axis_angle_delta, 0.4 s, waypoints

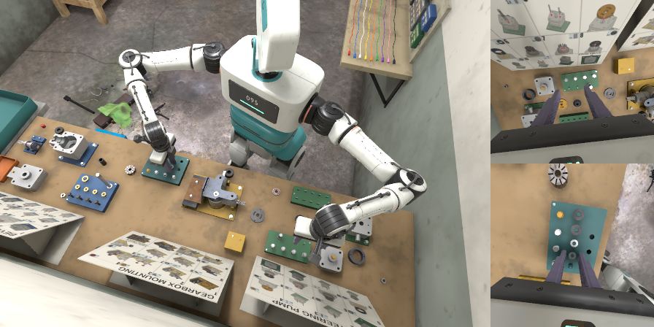R 408 -227 43, 0 0 -100, -94 -34 0, 31. L 400 400 213, 0 0 -100, 35 -94 0, 60. Base. Camera 674 333 1090, -39 -26 -88, -59 81 2

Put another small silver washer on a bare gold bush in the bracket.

right position: 0.0 0.0 0.0; rotation: -0.05 0.18 -0.98 0.2; gripper: 1.6
left rotation: 0.63 0.77 0.07 0.1
base: 0.0 0.0 0.0
